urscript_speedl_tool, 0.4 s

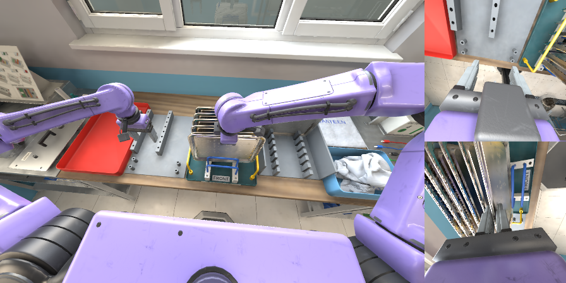R 52 449 297, 1 96 29, -4 29 -95, 11. L -277 490 325, 0 100 0, 100 0 -9, 70. Base. Head 5 58. Camera 1530, 0 85 53, 100 0 0

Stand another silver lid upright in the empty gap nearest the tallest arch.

speedl(in_tool([-0.001, 0.012, 0.050, -0.02, -0.02, -0.07]), a=5) # right
rq_move(254) # right
speedl(in_tool([0.000, 0.000, 0.000, 0.00, 0.00, 0.00]), a=5) # left
rq_move(65) # left
set_base([0.000, 0.000, 0.000])
set_head([0.00, 0.00])
